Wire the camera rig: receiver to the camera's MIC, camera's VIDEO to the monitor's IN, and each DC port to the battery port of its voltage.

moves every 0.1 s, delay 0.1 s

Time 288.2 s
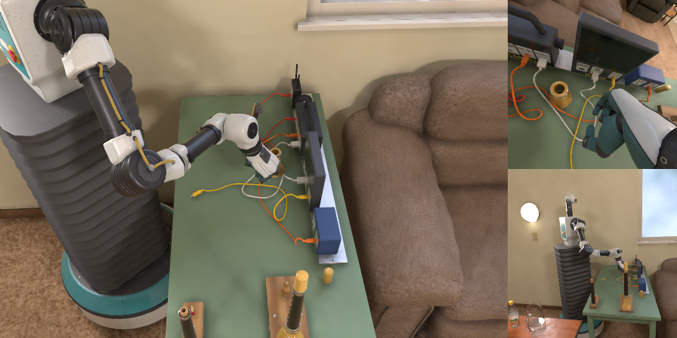C549 R505771482470593523593534484011t517529607i517565608m506544574r490540566l479539559e438700420

R478503509502468504500
R480503508502468503500
R481503507503468503500
R482504506504468502500
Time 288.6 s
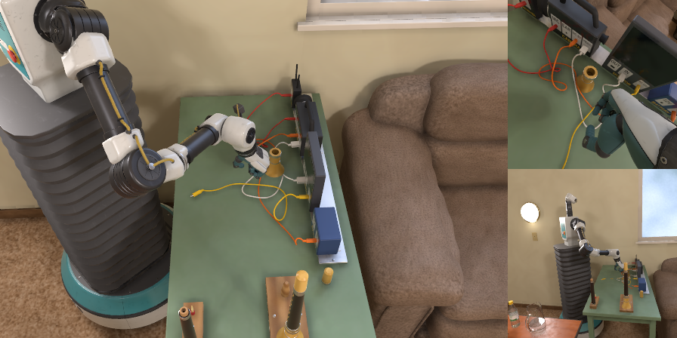C549 R495772485457590507586538532011t517529607i517565608m506544574r490540566l479539559e439697418

R484504505504468502500
R486504504505468501500
R487503503506467501500
R487504502506468501500
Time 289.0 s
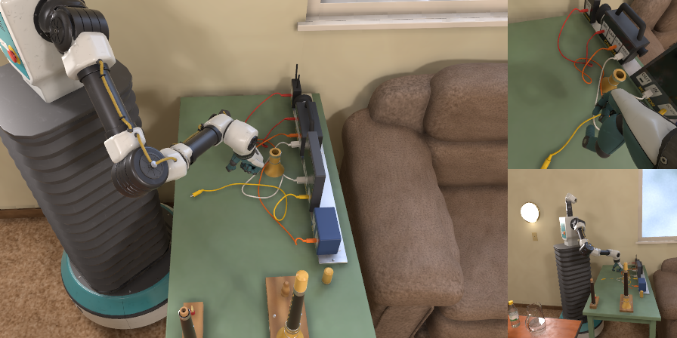C549 R489774485456590493562536570011t517529607i517565608m506544574r490540566l479539559e441695418

R486503502507468500500
R485503502508468500500
R485503500508469500500
R484503500508469501500
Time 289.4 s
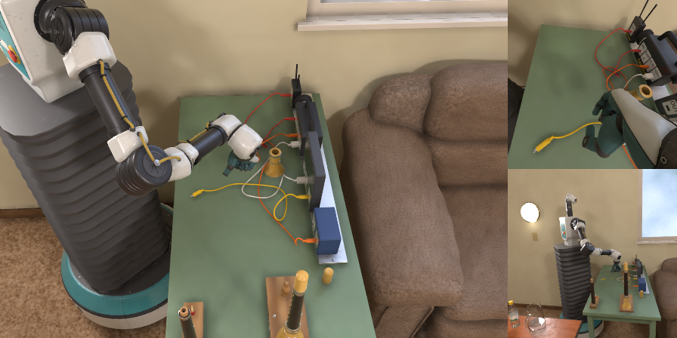C549 R483776485461591485526527593011t517529607i517565608m506544574r490540566l479539559e442697420

R483502499509468500500
R482503499510468500500
R481504497510468500500
R480504496510470501500
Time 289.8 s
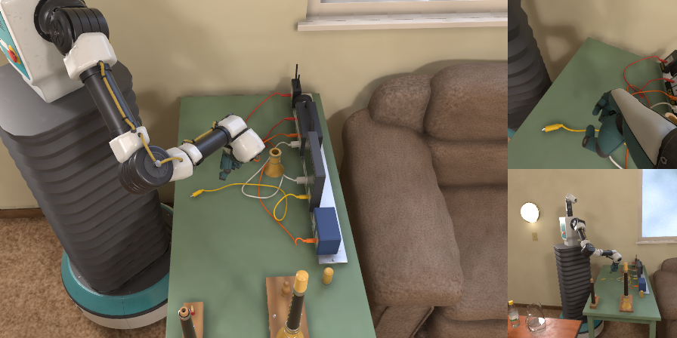C549 R476778484468593481482514597011t517529607i517565608m506544574r490540566l479539559e442700423

R480504495510473500500
R482504495509476500500
R483504495507480500500
R486503497505484501500
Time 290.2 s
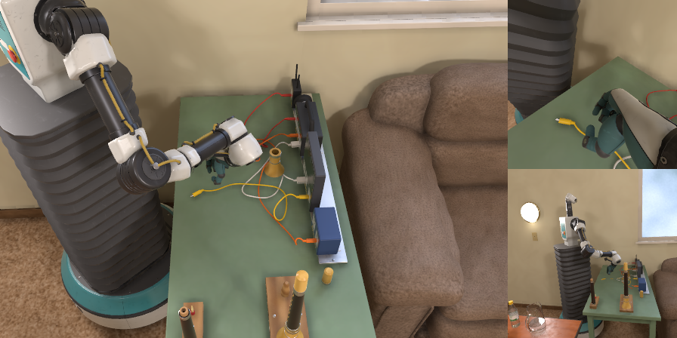C549 R469780482474595483453503588011t517529607i517565608m506544574r490540566l479539559e440703424

R489503497504489501500
R494502499502493500500
R497500499501497500500
hold
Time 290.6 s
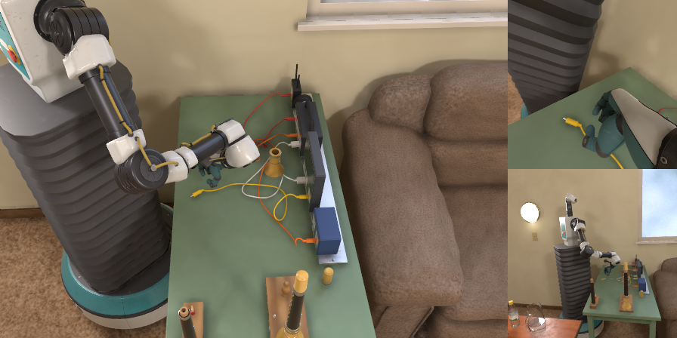C549 R467781481475596484445499584011t517529607i517565608m506544574r490540566l479539559e438704425

hold
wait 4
R501499502
hold
hold
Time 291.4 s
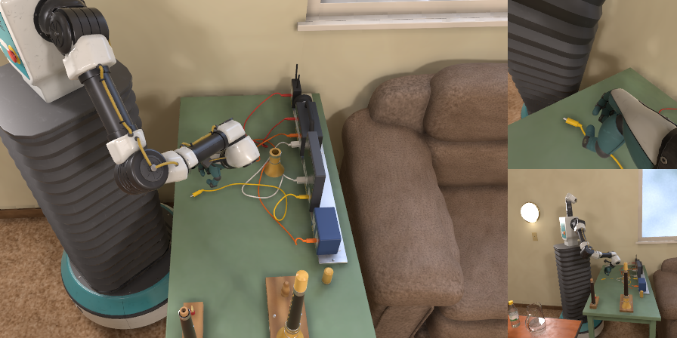C549 R467781481475596484445499584011t517529607i517565608m506544574r490540566l479539559e439704425

hold
R494504497499499500500
R489510493499497500500
R486515490499497500500
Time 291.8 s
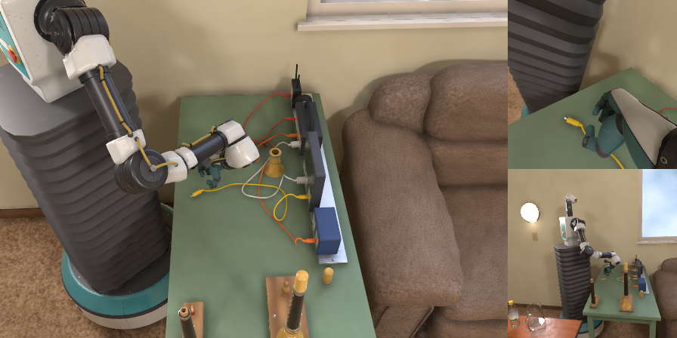C549 R465784480475595483444500583011t517529607i517565608m506544574r490540566l479539559e437705425

R487516490500497499500
R491516494
R495515498500499500500
R499512500
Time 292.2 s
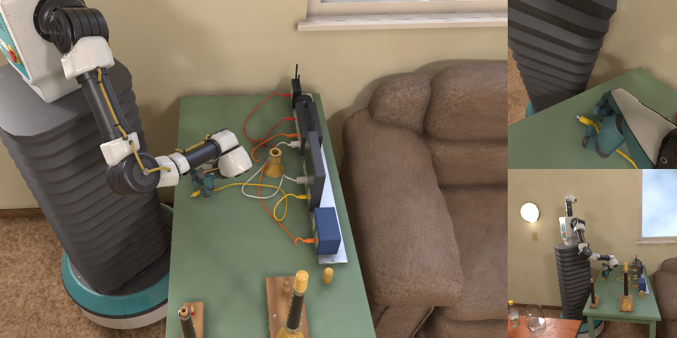C549 R462791477476596483442500581011t517529607i517565608m506544574r490540566l479539559e433709427

R499509501
R500504502
hold
hold
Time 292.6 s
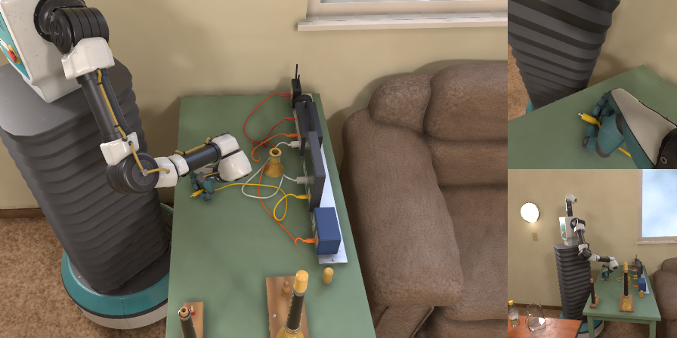C549 R462793477476595483441500581011t517529607i517565608m506544574r490540566l479539559e432711429

hold
Rt500505500i501495500
hold
Ri501495500
Rt500502500i500495500
Ri500495500
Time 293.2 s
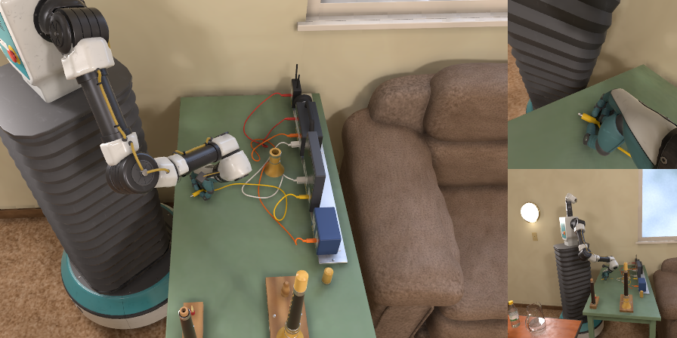C549 R462793477476596483441500581004t517533607i518560608m506543574r490540566l479539559e432711429

Rt500502500i500495500
Rt500498499i500499499
R500500500t500501498i500498498m500500499r500500499l500500499
Rt501504497i501496497m500500497r500500497l501500497
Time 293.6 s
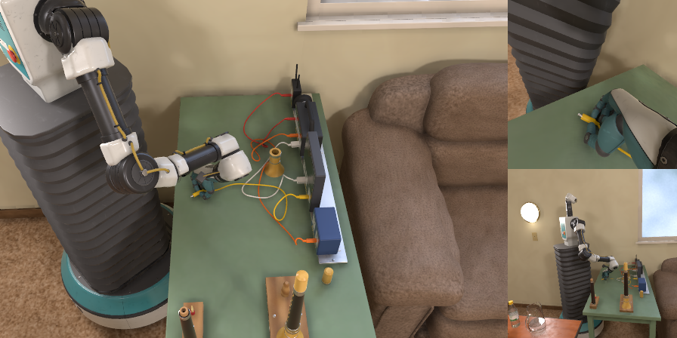C549 R462793476476595482441500581002t517533606i518557608m506543574r490540565l479539559e432711429

R500500501
Ri501496499m500500497r500500497
R499500501t500504499i501495498m500500497r500500497l500500498
Rm500500497l500500498
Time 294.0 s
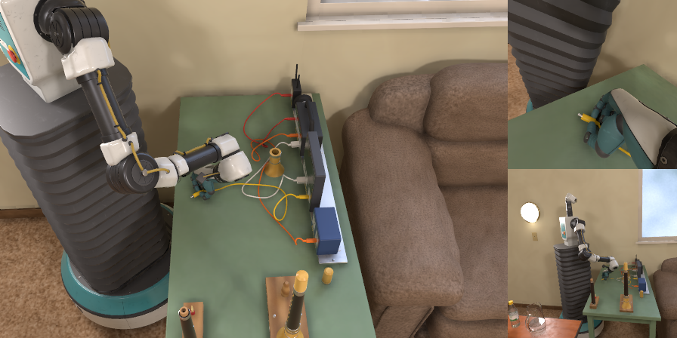C549 R462794476476596483441500581000t518535605i519556607m506544570r490540562l479539556e432711429

Rm500500497r500500497l500501498
Rm500500497r500500497l501501498
hold
Rm500500497r500501498l500501498
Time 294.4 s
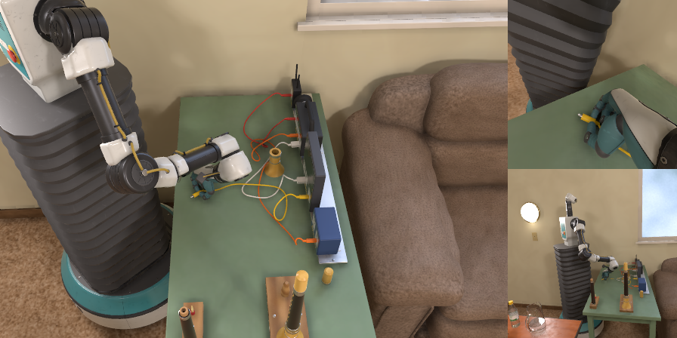C549 R462794476476596483441500581000t518535605i519556607m507544566r491540558l479541553e432711429

hold
hold
Rm500501498r499501499l500501499
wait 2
R501491500499501500500r500501499l500500499
R505483499497503500500
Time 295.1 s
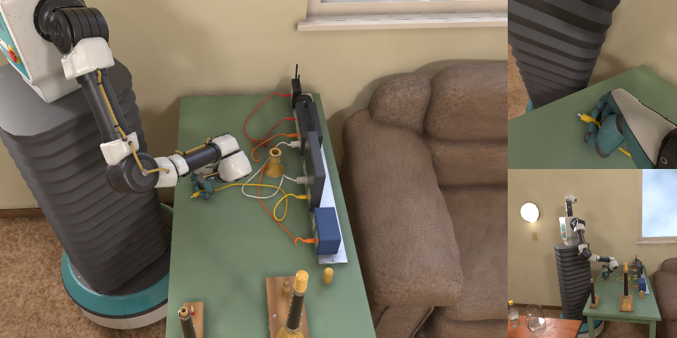C549 R462793476476595482442500581001t518535606i519556608m507545563r490542556l478542551e432710428

R515481494491511499500
R525484490485519499500
R530483486481524500500
R529480485480524502500
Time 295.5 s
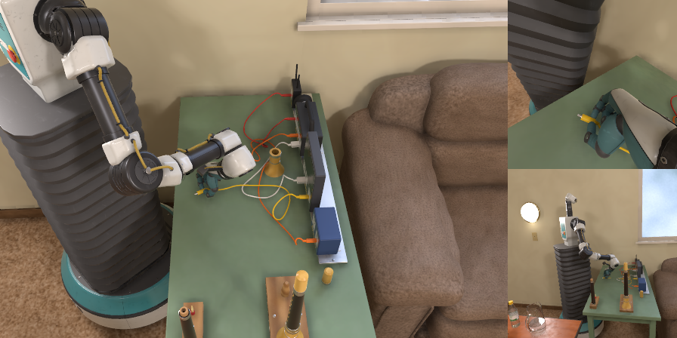C549 R470786472471591471461516591001t518535606i519556608m507545563r490542556l478542551e438703424

R524475483480524505500
R519470482480523507500
R515468480480523510500
R513470479481524511500
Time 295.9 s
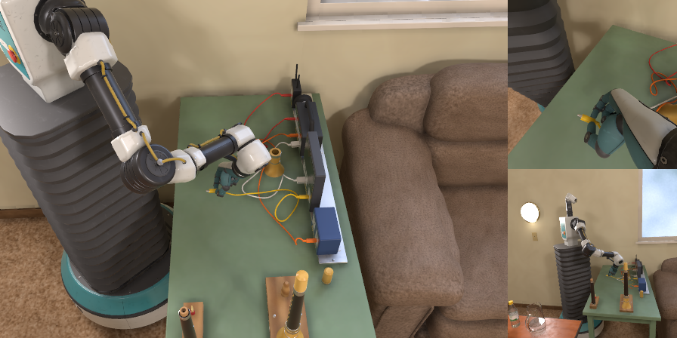C549 R478775464452578460489540591001t518535606i519556608m507545563r490542556l478542551e447694420

R515474479482526509500
R518479481483527506500
R520485484484528503500
R521490485485528500500
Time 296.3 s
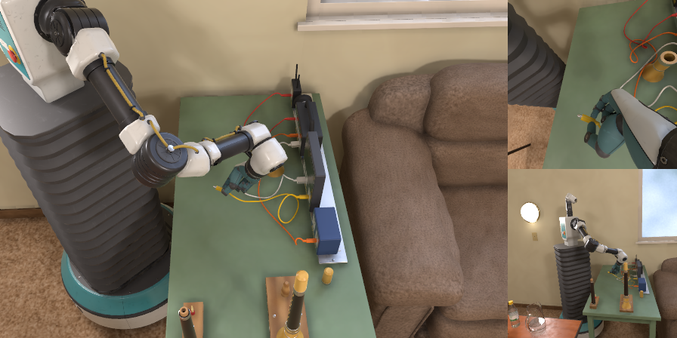C549 R483766456432564464513558580001t518535606i519556608m507545563r490542556l478542551e454684418

R522494486485528497500
R522496488485528495500
R523499489486528493500
R523500488486528492500
